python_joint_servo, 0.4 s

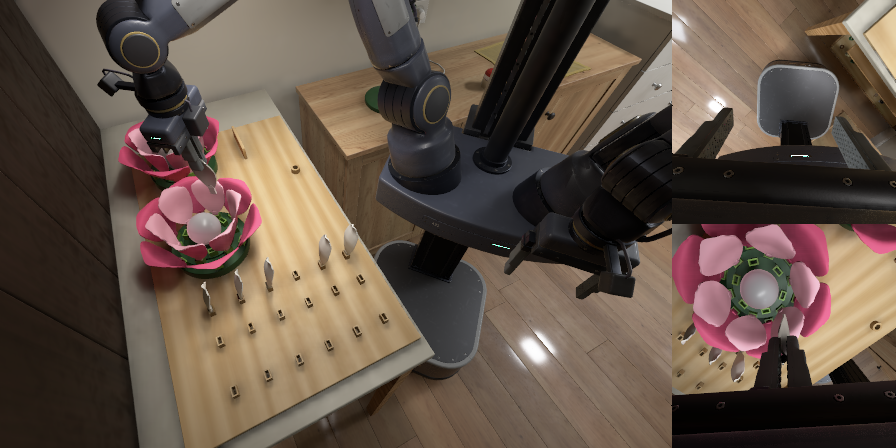R joints 29 13 -11 87 -16 71 41, 343 -521 258, -7 0 -100, -97 -23 7, 5. L joints -32 14 -2 127 -22 51 45, 302 101 203, 0 0 -100, 0 -100 0, 100. Torso joints 571. Base. Camera 666 -121 684, -55 -22 -80, -39 92 2
right.servo_j([0.514, 0.221, -0.199, 1.520, -0.279, 1.243, 0.720])
right.gripper.move(0.005)
left.servo_j([-0.551, 0.249, -0.039, 2.222, -0.382, 0.886, 0.790])
left.gripper.move(0.100)
torso.move(0.571)
base.move(0.000, 0.000, 0.000)

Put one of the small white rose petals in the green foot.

right.servo_j([0.576, 0.355, -0.228, 1.554, -0.255, 1.088, 1.087])
right.gripper.move(0.006)
left.servo_j([-0.552, 0.247, -0.038, 2.222, -0.381, 0.890, 0.790])
torso.move(0.570)
